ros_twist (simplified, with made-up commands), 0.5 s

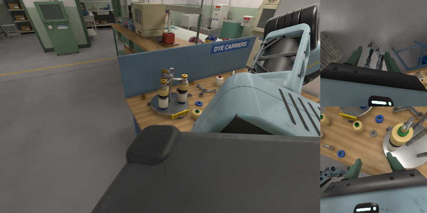R -50 -788 179, 57 -8 -82, -13 -99 0, 73. L 397 253 317, 0 1 -100, 31 -95 -1, 64. Base. Head -66 38. Camera 123 -79 577, 32 -72 -61, -91 -41 0

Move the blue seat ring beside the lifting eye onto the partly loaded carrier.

right_twist: {linear: {x: 0.096, y: 0.182, z: -0.044}, angular: {x: 0.01, y: -0.18, z: 0.65}}
right_gripper: {position: 0.073}
left_twist: {linear: {x: 0.000, y: 0.000, z: 0.000}, angular: {x: 0.00, y: 0.00, z: 0.00}}
left_gripper: {position: 0.064}
cmd_vel: {linear: {x: 0.000, y: 0.000}, angular: {z: 0.000}}
head: {pan: 0.00, tilt: 0.00}
